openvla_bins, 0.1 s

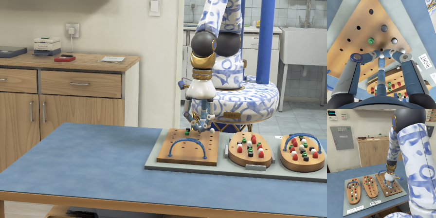R 112 53 1543, -3 97 23, 98 -2 18, 9, tips 0 -12 146, 12 7 146, -11 6 146. Base. Camera 1269, 3 -97 -24

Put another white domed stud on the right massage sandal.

137 123 122 128 124 128 0 128 128 128 128 128 128 128 128 128 128 128 128
